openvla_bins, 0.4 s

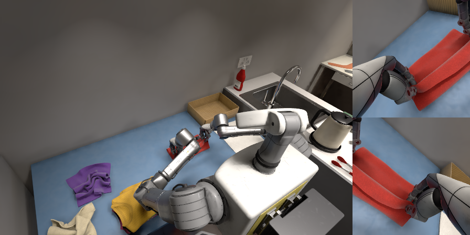R 192 149 1392, 4 83 55, -58 -43 69, 2, tips 18 46 132, 24 64 135, 6 63 136, -11 58 131. L 12 218 1297, 2 84 54, 46 47 -75, 0, tips 18 -48 131, 24 -66 135, 6 -63 135, -12 -60 131. Base. Camera 1081, 5 -75 -66

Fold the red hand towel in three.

118 129 148 117 132 122 0 128 129 128 128 127 128 128 128 128 128 127 128 117 128 149 117 130 123 0 128 127 128 128 129 128 128 128 128 128 129 128 128 128 128
